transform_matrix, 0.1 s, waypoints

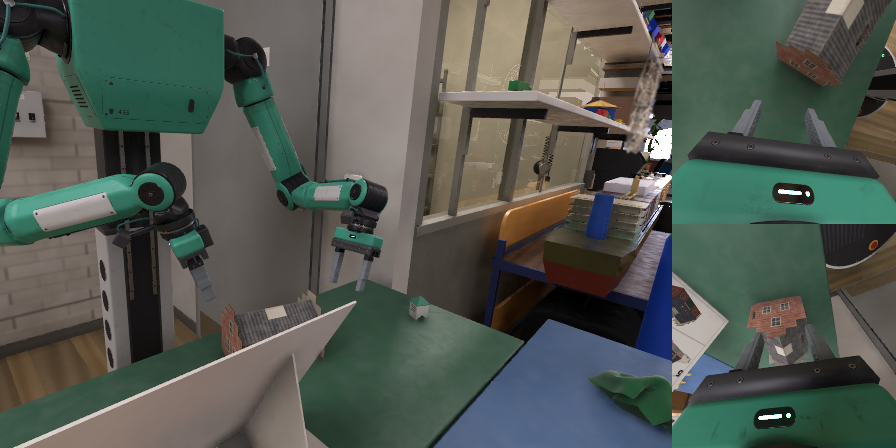R 429 -37 177, 7 33 -94, -98 21 0, 62. L 519 270 142, 7 -32 -94, -99 -14 -2, 65. Base. Camera 1081 -341 488, -69 69 -24, 69 72 7
right matrix: -0.201 -0.977 0.072 0.429 -0.921 0.214 0.326 -0.037 -0.334 0.000 -0.943 0.177; gripper: 0.062
left matrix: 0.126 -0.990 0.067 0.519 -0.935 -0.141 -0.324 0.270 0.331 -0.022 -0.944 0.142; gripper: 0.065
base: 0.000 0.000 0.000

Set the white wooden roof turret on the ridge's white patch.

right matrix: -0.198 -0.978 0.067 0.419 -0.921 0.209 0.329 -0.048 -0.336 0.003 -0.942 0.186
left matrix: 0.271 -0.956 0.117 0.527 -0.901 -0.294 -0.318 0.303 0.339 -0.019 -0.941 0.140
base: 0.001 -0.001 0.001
